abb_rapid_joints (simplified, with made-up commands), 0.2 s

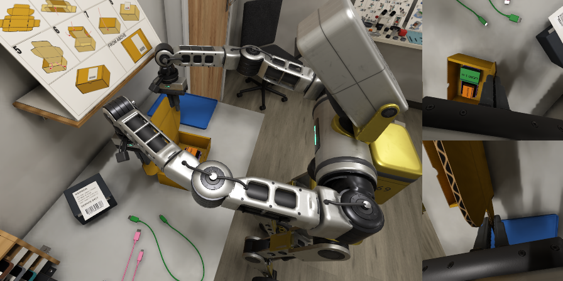R joints 98 9 -96 34 -76 100 -65, 586 -138 177, -13 5 -99, 99 1 -13, 8. L joints 93 8 -79 35 -92 104 -62, 585 126 176, -13 -5 -99, 99 1 -13, 2. Torso joints 384. Base. Camera 301 491 770, 14 -64 -75, -96 -26 5
T_ROB_R: MoveAbsJ [98.4,9.5,-96.0,34.4,-75.6,99.7,-64.7], v10, fine, tool0;
T_ROB_R: g_MoveTo 7.8;
T_ROB_L: MoveAbsJ [93.3,8.0,-78.8,34.5,-91.7,104.5,-61.9], v10, fine, tool0;
T_ROB_L: g_MoveTo 1.8;
Set_torso [384.2];
Set_base [0.0,0.0,0.0];

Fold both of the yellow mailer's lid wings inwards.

T_ROB_R: g_MoveTo 0.0;
T_ROB_L: MoveAbsJ [93.4,8.0,-78.8,34.5,-91.8,104.4,-61.8], v10, fine, tool0;
T_ROB_L: g_MoveTo 0.5;
